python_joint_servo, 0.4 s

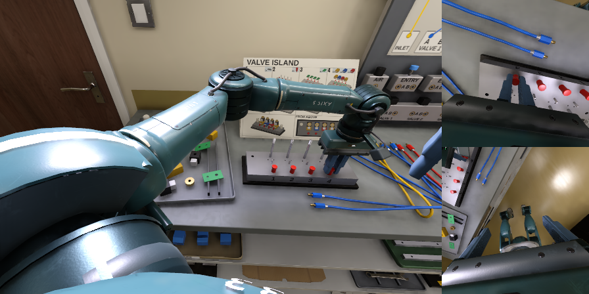R joints 126 25 -89 103 -54 98 -99, 347 -51 1206, 0 0 -100, 0 -100 0, 110. L joints 90 18 -95 64 -87 85 88, 575 105 962, 1 -1 -100, -68 73 -1, 14. Torso joints 416. Base. Head 46 40. Camera 87 61 1354, 54 55 -64, 72 -70 0
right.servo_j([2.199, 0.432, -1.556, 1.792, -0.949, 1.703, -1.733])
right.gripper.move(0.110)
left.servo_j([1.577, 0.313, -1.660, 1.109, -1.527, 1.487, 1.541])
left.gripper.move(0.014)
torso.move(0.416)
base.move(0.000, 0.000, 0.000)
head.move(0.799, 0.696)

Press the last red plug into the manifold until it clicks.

right.servo_j([2.200, 0.433, -1.555, 1.793, -0.948, 1.704, -1.733])
left.servo_j([1.586, 0.313, -1.657, 1.114, -1.522, 1.498, 1.545])
left.gripper.move(0.000)
head.move(0.797, 0.696)
